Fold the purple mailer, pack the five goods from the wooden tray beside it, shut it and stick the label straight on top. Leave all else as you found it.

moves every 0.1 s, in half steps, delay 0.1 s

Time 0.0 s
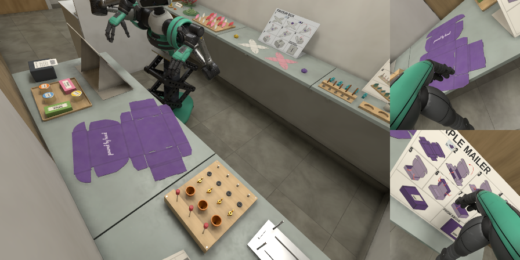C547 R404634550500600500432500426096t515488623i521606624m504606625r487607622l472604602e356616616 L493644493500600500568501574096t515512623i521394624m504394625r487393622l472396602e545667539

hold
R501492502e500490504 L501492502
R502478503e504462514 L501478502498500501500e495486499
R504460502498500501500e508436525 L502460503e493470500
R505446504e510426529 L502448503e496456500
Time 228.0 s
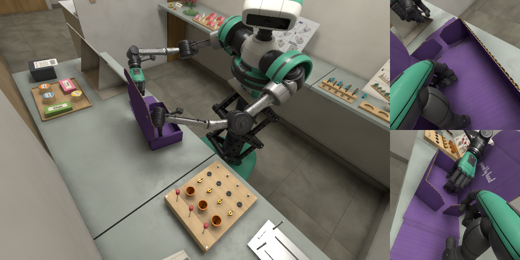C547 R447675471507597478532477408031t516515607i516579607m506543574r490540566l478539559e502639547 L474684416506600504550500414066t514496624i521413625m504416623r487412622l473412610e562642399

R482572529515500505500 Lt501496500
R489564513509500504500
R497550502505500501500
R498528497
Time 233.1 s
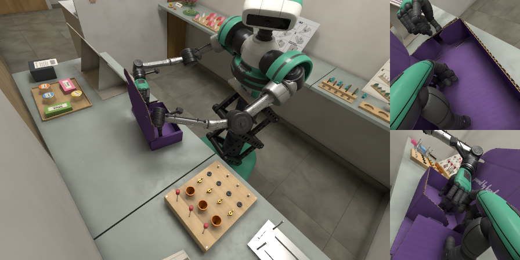C547 R458677453518583447528444422031t517515607i516579607m506543574r490540566l478539559e509651541 L474684417506600504550500414067t514497624i521414625m504417623r487412622l473412610e562642399

R499520491
hold
R496506498
Rt499500499
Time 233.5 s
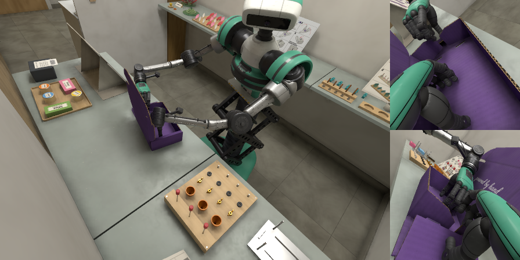C547 R459680452518582446527443423031t517515607i516579607m506543574r490540566l478539559e509652540 L474684417506600504550500414067t514497624i521414625m504417623r487412622l473412610e562642399

Ri500499500
R496500500504498500500t500505499i501495500
R492494502511498503500
R491490508517496506500t501505499i501495500
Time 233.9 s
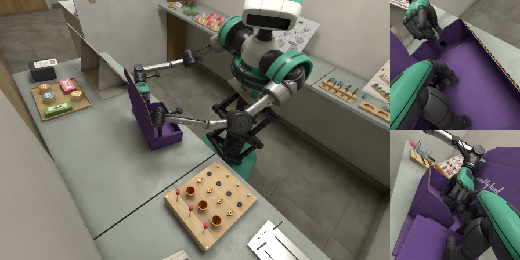C547 R459680452519583447528444422029t516516607i516577607m506543574r490540566l478539559e509651540 L474684417506600504550500414067t514497624i521414625m504417623r487412622l473412610e562642399

R489488513523496507500t500504500i500495500
R486490520529496511500i500495500
R484496524533494513500i500495500
R482502529536494514500t501502500i501495500
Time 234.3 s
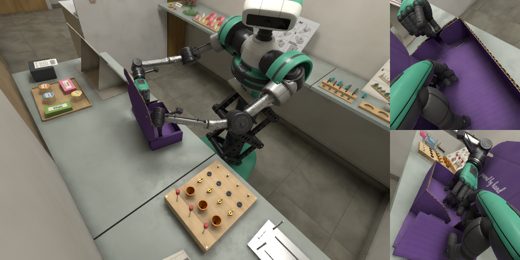C547 R457677455514591461533459415020t516522606i517570607m506543574r490540566l478539559e506647541 L474684417506600504550500414067t514497624i521414625m505417623r487412622l473412610e562642399

R481506530536492514500t500497500i500495500
R481510530533492513500t500496500i500495500
R483512526529494511500i501495500
R486512520521496508500i501495500
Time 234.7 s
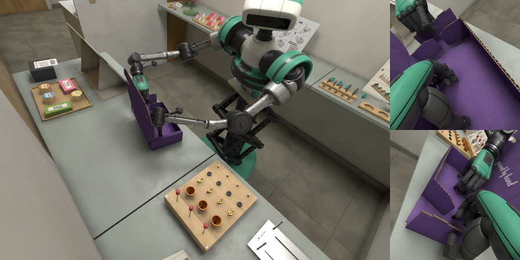C547 R453678463506599486541484410019t516520606i518564608m506543574r490540566l478539559e502641541 L474684417506600504550500414067t514497624i521414625m505417623r487412622l473412610e562642399

R493508511513498506500i501495500
R495506508509500504500i500495500
R497506506508500502500i500495500
R496504505505500501500i500495500
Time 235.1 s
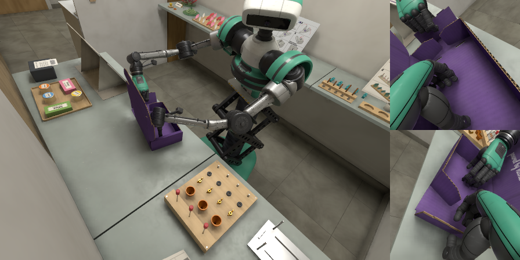C547 R452680467500600498543498410017t516519606i518557608m506543574r490540566l478539559e501638542 L474684417506600504550500414067t514497624i521414625m505417623r487412622l473412610e562642399

Ri501495500
Ri500499500
Rt500507499i501495497m500500499r500500499l500500499
Rt500502500i500498500m500501500r499500500l501500500
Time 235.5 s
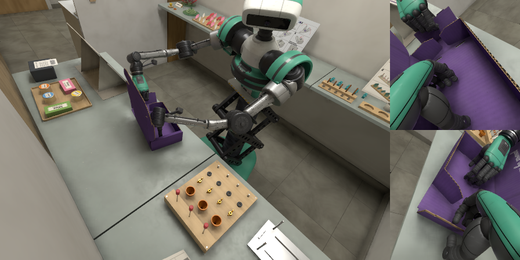C547 R452680468500600500543500410014t516519606i519553608m506543574r490540566l478539559e500638542 L474684417506600504550500414067t514497624i521414625m505417623r487412622l473412610e562642399

Rt501503500
Rt501504500m500500501r500500501l500500501
hold
Rt500505500
